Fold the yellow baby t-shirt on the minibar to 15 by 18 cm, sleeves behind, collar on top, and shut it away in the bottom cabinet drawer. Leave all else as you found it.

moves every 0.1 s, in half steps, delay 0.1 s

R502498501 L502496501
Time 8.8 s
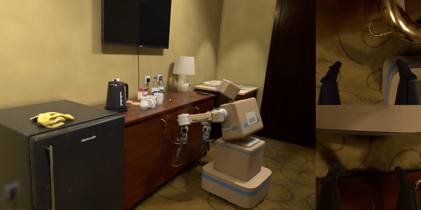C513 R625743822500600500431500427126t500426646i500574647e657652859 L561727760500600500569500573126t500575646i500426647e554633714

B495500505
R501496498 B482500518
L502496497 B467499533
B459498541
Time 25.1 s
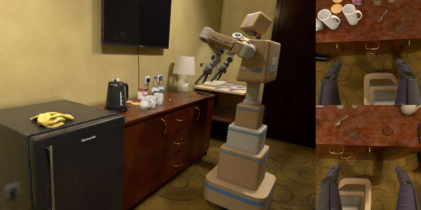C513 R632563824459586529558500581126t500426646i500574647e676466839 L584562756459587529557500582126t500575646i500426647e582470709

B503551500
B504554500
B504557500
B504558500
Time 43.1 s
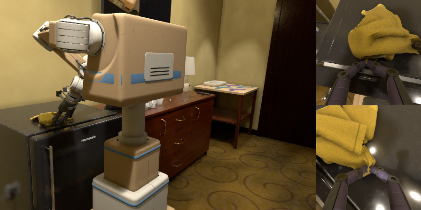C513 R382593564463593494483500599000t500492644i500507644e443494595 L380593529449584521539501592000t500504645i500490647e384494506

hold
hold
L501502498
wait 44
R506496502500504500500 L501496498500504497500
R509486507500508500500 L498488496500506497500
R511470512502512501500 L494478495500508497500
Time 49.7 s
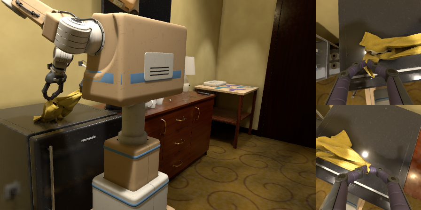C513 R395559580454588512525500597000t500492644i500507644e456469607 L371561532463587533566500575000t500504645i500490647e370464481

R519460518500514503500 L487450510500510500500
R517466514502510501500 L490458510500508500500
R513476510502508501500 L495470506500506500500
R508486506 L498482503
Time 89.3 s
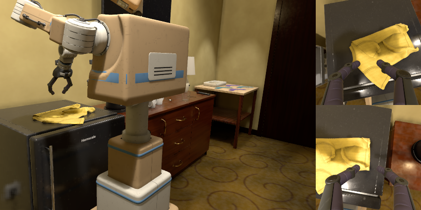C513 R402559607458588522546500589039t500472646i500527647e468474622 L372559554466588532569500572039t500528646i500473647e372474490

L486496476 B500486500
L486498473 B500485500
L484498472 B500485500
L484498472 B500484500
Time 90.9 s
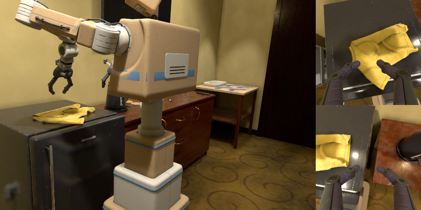C513 R418559629458588522546500589039t500472646i500527647e484474644 L372559554466588532569500572039t500528646i500473647e377475487

L487498477 B500487500
L488498480 B500488500
L489498481 B500488500
L492496484 B500490500
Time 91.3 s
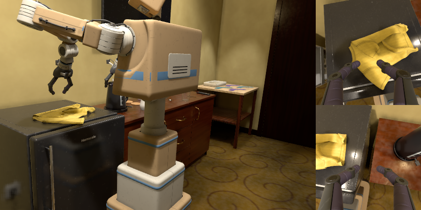C513 R421559634458588522546500589039t500472646i500527647e487474649 L372559554466588532569500572039t500528646i500473647e379476486

L492496484 B500491500
L493498487 B500492500
L496498489 B500493500
L497498490 B500495500
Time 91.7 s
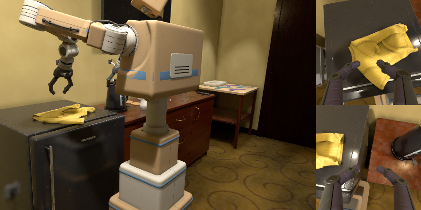C513 R423559637458588522546500589039t500472646i500527647e489474652 L372559555466588532569500572039t500528646i500473647e381477485

L498496493 B500496500
L499496494
L500496497
L501498498
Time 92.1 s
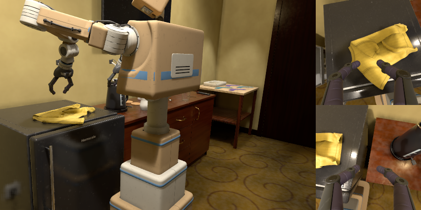C513 R424559638458588522546500589039t500472646i500527647e490474653 L372559555466588532569500572039t500528646i500473647e382477485

hold
hold
hold
R499502494500494500500t500505500i500495500 L510502497498500499500t500498499i500502499
R493506487500486500500 L518508494497498498500t500492498i500510498
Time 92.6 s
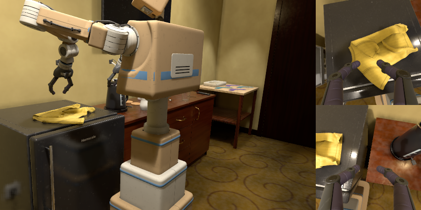C513 R424559638459588522546500589039t500472646i500527647e490474653 L372559555466588532569500572039t500528646i500473647e382477485

R489512478501478498500t500505500i500495500 L525516491497496495500t500496499i500504499
R486516473500472497500t500504499i500494498 L532520489497496495500t500489497i500516496
R484518472500468497500t500512496i500483494 L536522487495496493500t500497500i500504500
R482518471500468500500t500504499i500494498 L536522487495496493500t500503502i500496502
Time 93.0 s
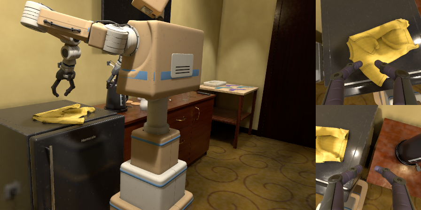C513 R421562633457589516532499595028t500478646i500522646e489477653 L377563553468590530568500574024t500521645i500480645e382478487

R482520471500468500500t500497501i500504502 L534522489495496493500t500506502i500492503
R482518471498468499500 L534522489494496495500
R482518471498468499500 L537524489494496495500
R482518471498470499500 L536522487495496493500
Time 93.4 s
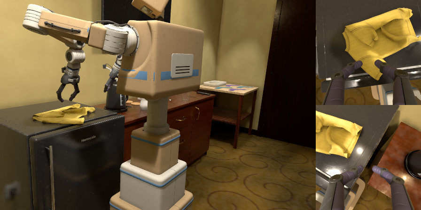C513 R417567627456590505509498600023t500479645i500519646e487480653 L384568550471592525565500576029t500524646i500478647e382480491

R482518471498470499500 L534522489493496492500
R482518471500468497500 L534524489493496492500
R481518472501468498500 L534524489495496493500
R481518472500470500500 L536522487495496493500
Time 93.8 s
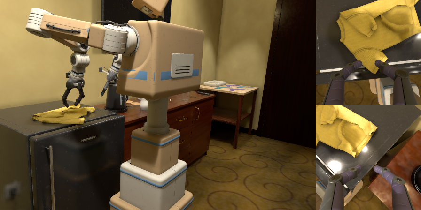C513 R412571621458590495486499599026t500478646i500521647e484484651 L391574548475595520563500578030t500524646i500477647e382483496

R482518471498470499500 L536522487495496493500
R482518471498468499500 L536522487495494493500
R482518471500468500500 L534522489495494493500
R482516471500470500500 L533522491495496493500
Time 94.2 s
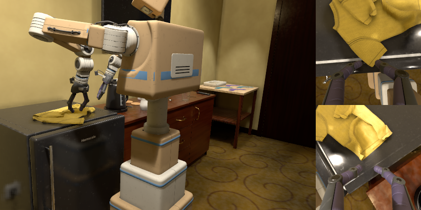C513 R408576614461591485464500593026t500478646i500521647e480487647 L398580545479597516560500580030t500524646i500477647e382486500

R487512477501476498500 L527518491495498496500
R492508484501482498500 L522512492497498498500
R496504492
L507500498
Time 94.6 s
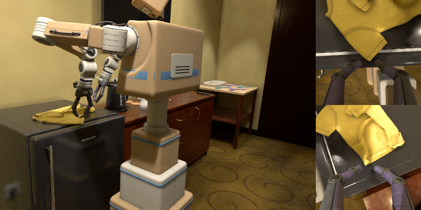C513 R405579609466591479447500585026t500478646i500521647e475489642 L403584544482598513558500581030t500524646i500477647e383490504

hold
R503496500
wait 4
R503498502 L503496502
hold
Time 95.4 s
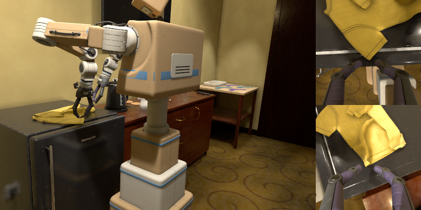C513 R404580609466591479446500584026t500478646i500521647e475489642 L404584543483598512558500581030t500524646i500477647e383490504

hold
hold
R501506496 L503504500e500500503
R498514493 L502510501498500499500
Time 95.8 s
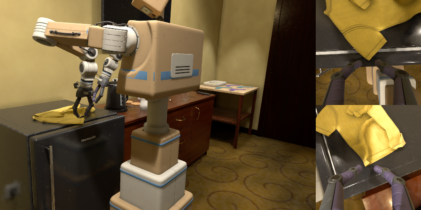C513 R404580609466591479446500584026t500478646i500521647e475490642 L404584544483598512558500581030t500524646i500477647e383490504

R495522491 L498518503
R493530489 L498522503
R492532488 L498524503
R492530488497500500500 L498524503
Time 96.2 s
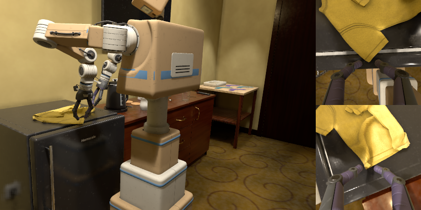C513 R403585608466591479446500584026t500478646i500521647e473493639 L403588544483598512558500581030t500524646i500477647e383492505

R493524489 L498520503
R496516492 L500512503
R499506494502500501500 L502506501
hold
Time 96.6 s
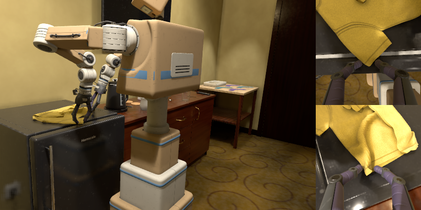C513 R401591605466591477446501584026t500478646i500521647e471498636 L402593545483598512558500581030t500524646i500477647e383496505

R503498500
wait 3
L503498500
L502500501
hold
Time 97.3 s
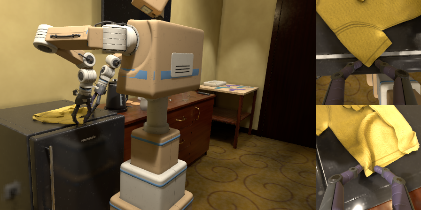C513 R400591605466591478446500584026t500478646i500521647e471498635 L402594545483598512558500581030t500524646i500477647e383496505

L503500500
L503500500
L503500500
L503502500
Li500499500
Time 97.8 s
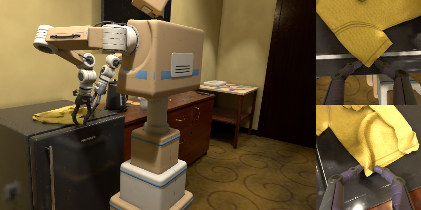C513 R400591605466591478446500584026t500478646i500521647e471498635 L402594545483598512558500581030t500524646i500477646e383497505

L503500500
hold
hold
hold
Lt500500501
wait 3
Rt500504500i500495500 L501502498t500495500i500504500
Li500505500
Rt500504500i500495500 Lt500494500
Rt500504500i500495500 Lt500494500i500505500
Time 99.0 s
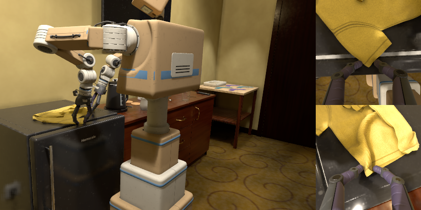C513 R400591605466591478446500584021t500481646i500518647e471498635 L402594546483598512558500581025t500521646i500479647e383497505

Rt500504500i500495500 Lt500494500i500505500
Rt500504500i500495500 Lt500494499i500505500
Rt500504500i500495500 Lt500494499i500505500
Rt500504500i500495500 Lt500494500i500505500
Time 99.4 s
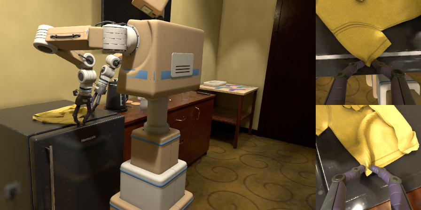C513 R400591605466591478446500584010t500486646i500512647e471498635 L402594546483598512558499581015t500516646i500485647e383497505

Rt500504501i500495500 Lt500495500i500505500
Rt500504501i500494500 Lt500495500i500505500
Rt500505500i500494500 Lt500494500i500505500
Rt500506499i500494499 Li500505500
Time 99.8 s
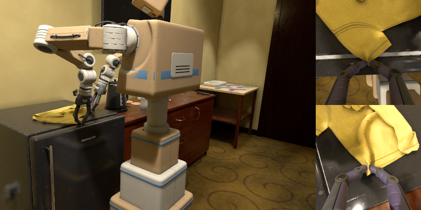C513 R400591605466591478446500584001t500490647i500508647e471498635 L402594546483598512558500581004t500511646i500490647e383497505

Rt500507499i500493499 Lt500495500i500505500
Rt500508497i500488495 Lt500493499i500507499
Rt500520490i500471484 Li500507499
R503498500t500530481i500458470 Lt500496498i500505498
Rt500533478i500455465 Lt500484492i500521489
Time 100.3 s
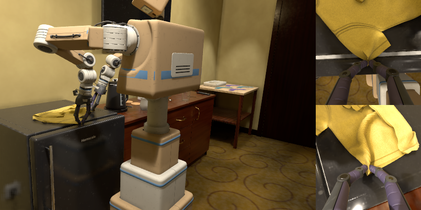C513 R401591605466591478446500584000t500491648i500507648e471498635 L402594546483598512558500581000t500509648i500492648e383497505

Lt500474485i500535477
Ri500456466 Lt500467479i500543467
Rt500532479 Li500543468
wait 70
R501496498 L498494496
R502494497 L497484498497498500500
R504492495500502500500 L496472502500496500500t500470481i500540471
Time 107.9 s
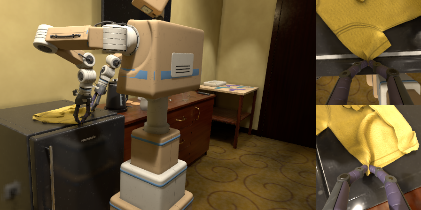C513 R400591605466591478446500584000t500491647i500506648e471498635 L402593545483598512558500582000t500508647i500492647e383497505

R505490497500504500500 L493464505500496500500t500475486i500533479
R505490497500504500500 L492462507t500481491i500525487
R504490498500504500500 L488462508499496502500t500482492i500524488
R503490500500504500500 L485464509
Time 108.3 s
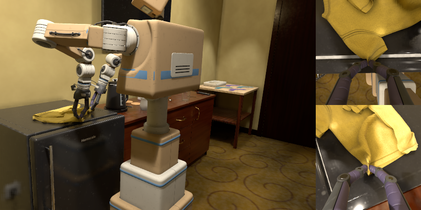C513 R401590604465591479448500586000t500491647i500506648e471497636 L400586547483598511556500583000t500508647i500492648e383492504

R503490500499504502500 L483466509500496500500t500482491
R501490498499504502500 L478466511500496500500
R500490500500504503500 L477468513500496500500
R502490501502504501500 L474470513500496500500
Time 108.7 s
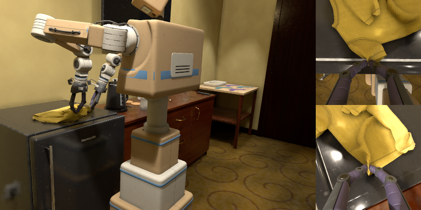C513 R400588604464591479451500587000t500491647i500506648e471496636 L395580549483598511553500585000t500508647i500492648e383486503

R502490501500504500500 L474474513500496500500
R500492500499504502500 L472478513499496502500
R499492502499504502500 L472482513499496502500
R499494502499504502500 L472484516502496501500
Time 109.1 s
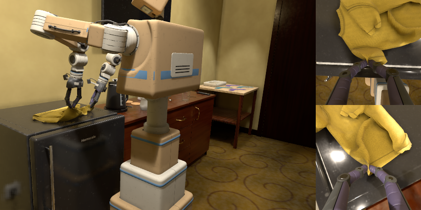C513 R400587605463591480454500589000t500491647i500506648e472496637 L389575552482598510551501586000t500508647i500492648e383483502

R499494502499504502500 L470484515502496501500
R498494503499504502500 L468484515500496503500
R495492503499504502500 L469486516500496503500
R495494503499504502500 L469490516503496502500
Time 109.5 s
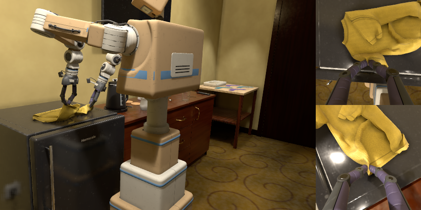C513 R399586606461590481456500590000t500491647i500506648e472496637 L381572555481598509548501588000t500508647i500492648e383482502

R495496503500504503500 L468494515503496502500
R495498503500504503500 L468498515500496503500
R495498503499504502500 L470502515500498503500
R495498503499504502500 L470506515502498504500
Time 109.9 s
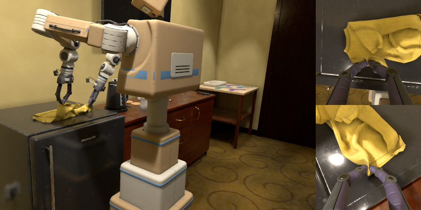C513 R397586606460590482459500591000t500491647i500506648e472496636 L374572559480597510546500589000t500508647i500492648e383482503

R495498503500504503500 L469510516503498505500
R495498503500504503500 L470512515503498505500
R493500505500504503500 L470514515502498504500
R493500505499504502500 L472516513502496504500
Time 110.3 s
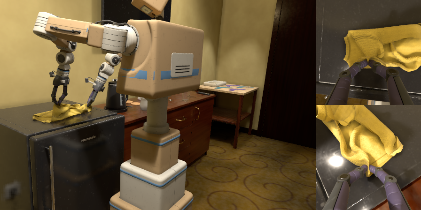C513 R395586607458589483461500592000t500491647i500506648e471497636 L367575562477597511544500590000t500508647i500492648e384484505

R493500505498504503500 L472516513502498504500
R495500503 L473518514503498505500
R495502503500502503500 L474518513503500505500
R495504503500502503500 L477520513502500507500
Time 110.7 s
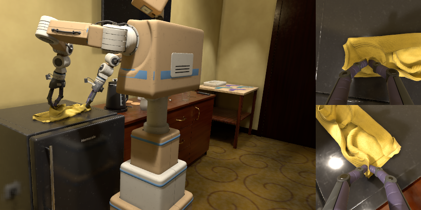C513 R393587608456588483464500593000t500491647i500506648e471498635 L360579565475596512543500590000t500508647i500492648e384487508

R493504505499504504500 L478522511502500507500
R495506503 L478522511503500505500
R495506503499502502500 L478522511503500505500
R496504502499502502500 L483520509503500505500
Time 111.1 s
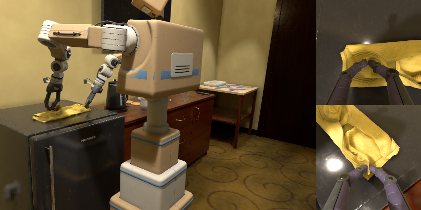C513 R391588609454587483465500594000t500491647i500506648e471500635 L354584567471595513543500590000t500508647i500492648e385492511

R499502502500502503500 L489514504502500504500
R502500501 L496504502
hold
hold
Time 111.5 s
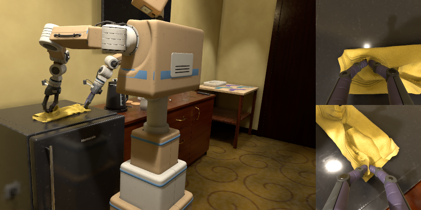C513 R390589609453587483466500594000t500491647i500506648e471501634 L352587569469594514543501590000t500508647i500492648e386495513

hold
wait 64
R504496501 L508492496
R506494499 L515484494498500499500
R507492498498498499500 L522476492498500496500
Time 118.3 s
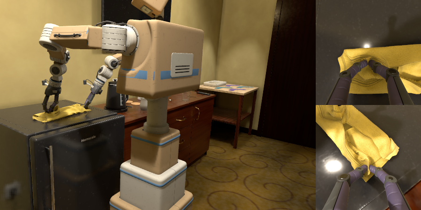C513 R390589609453587484466500594000t500491647i500506648e471501634 L352587568469594514543500590000t500508647i500491648e386494512

R508492499500498497500 L529472490
R508492499501498498500 L531472486498500496500
R508492496501498498500 L531474486498500496500t500481490i500527485
R510492497500498497500 L531476486498500496500t500482491i500526487
